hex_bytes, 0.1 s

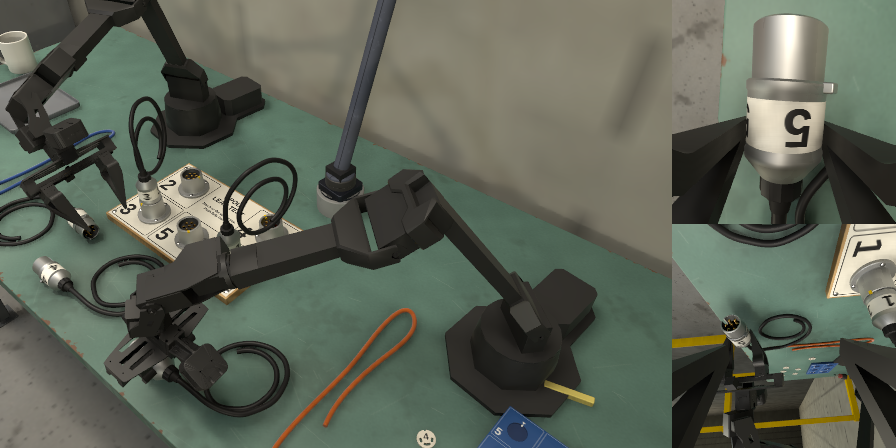R -370 612 682, 55 72 -43, 64 -3 77, 66. L -259 738 478, -18 98 12, 59 0 81, 39. Camera 794, 0 68 73, 100 -1 0

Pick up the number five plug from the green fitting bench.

8028007FC8008008000087FB8127F27EB7F6865791
